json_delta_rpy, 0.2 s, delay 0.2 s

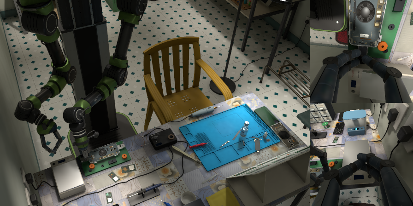R 451 -337 157, 82 0 -58, 0 -100 0, 0, tips 0 0 139, 12 0 143, -12 0 143. L 460 -210 78, -10 0 -99, 99 -1 -10, 3, tips 0 10 143, 12 -10 146, -12 -10 146. Base. Camera 1450 -313 1398, -63 31 -72, 42 91 1

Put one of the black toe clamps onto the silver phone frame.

{"right": {"thumb": {"thumb_x": 0.0, "thumb_y": -5.7, "thumb_z": 1.9}, "index": {"index_x": 0.0, "index_y": 4.7, "index_z": 2.4}, "middle": {"middle_x": 0.0, "middle_y": 4.6, "middle_z": 2.3}}, "left": {"position": {"x": 0.1, "y": 0.1, "z": -2.1}, "rotation": {"roll": 0.4, "pitch": -0.3, "yaw": 0.6}, "grip": 0.00}}
